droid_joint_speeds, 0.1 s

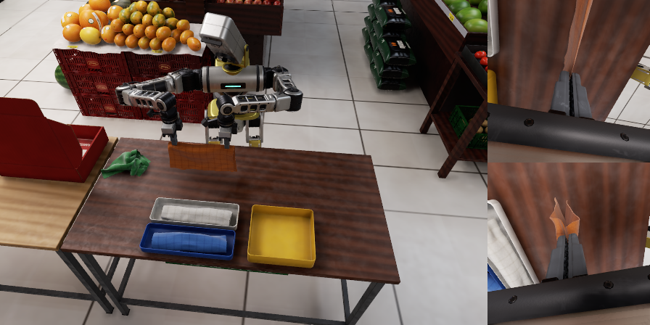R joints 101 59 -79 109 -77 107 -29, 397 -260 206, 0 0 -100, -99 13 1, 2. L joints 104 7 -85 80 -77 98 -22, 427 -35 205, -1 0 -100, -99 13 1, 2. Torso joints 338. Base. Camera 1448 -10 1159, -69 3 -72, 4 100 0

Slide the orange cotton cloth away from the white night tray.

[0.14, -0.48, -0.18, -0.36, 0.03, -0.09, 0.11, 0.98, 0.00, 0.25, 0.00, -0.12, -0.03, 0.09, -0.36, 0.99, 0.001, 0.000, 0.000, 0.00]
